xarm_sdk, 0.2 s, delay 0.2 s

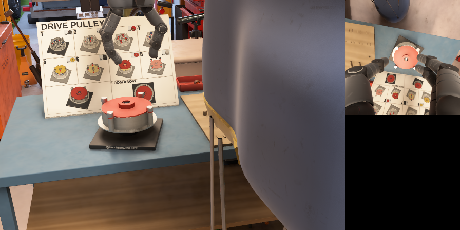R 548 207 250, 0 -1 -100, -1 100 -1, 70, tips 0 -47 176, 15 46 178, -15 45 178. Camera -428 410 534, 87 -26 -42, -30 -95 -2
arm.set_servo_cartesian([548.4, 206.7, 249.6, -179.5, 0.2, -179.7])
arm.set_gripper_position(390)
arm.move_thumb(0.0, -46.8, 176.4)
arm.move_index(15.2, 45.8, 177.9)
arm.move_middle(-15.2, 45.3, 178.2)

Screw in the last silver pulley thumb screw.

arm.set_servo_cartesian([548.2, 211.5, 259.6, -179.6, 0.2, -172.5])
arm.move_thumb(0.0, -46.0, 177.0)
arm.move_index(15.2, 45.8, 177.6)
arm.move_middle(-15.2, 45.4, 178.1)
